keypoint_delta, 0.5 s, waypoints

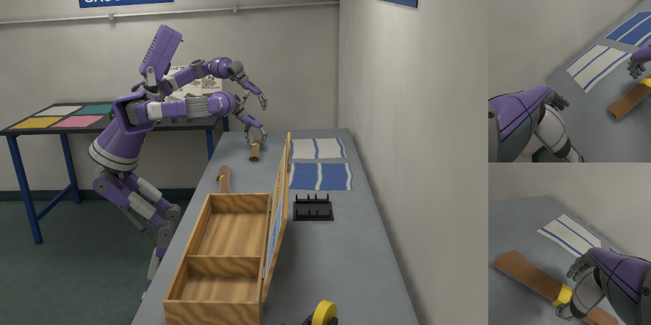R 9 712 2098, -3 100 0, 99 3 -10, 53, tips 15 13 125, 21 81 126, 4 82 125, -12 82 122. L 10 604 2331, -8 100 1, -98 -9 19, 96, tips 15 12 123, 21 -106 124, 4 -107 125, -13 -107 122. Base. Camera 1628, -2 37 93, 100 6 0

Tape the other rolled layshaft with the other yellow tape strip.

R500523500496500500505500499t500499500i500500500m500500500r500500500 L500500500t500500500i500500500m500500500r500500500 B500500500
